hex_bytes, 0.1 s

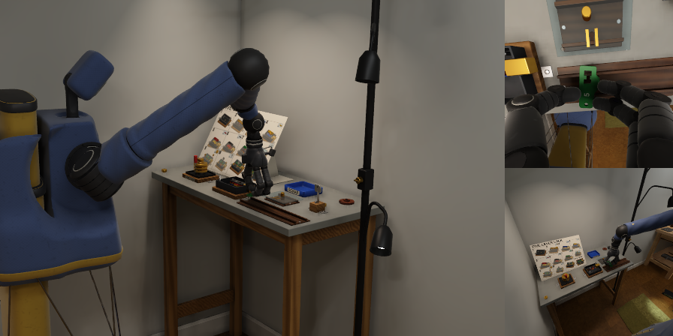R 25 753 2552, 5 100 5, 48 2 -88, 22, tips 0 -24 159, 15 23 161, -15 17 159. Base. Camera 1658, 0 25 97, 100 -1 0

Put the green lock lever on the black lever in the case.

7E07287A986F8D698BF44800800800800800800800800800800800800
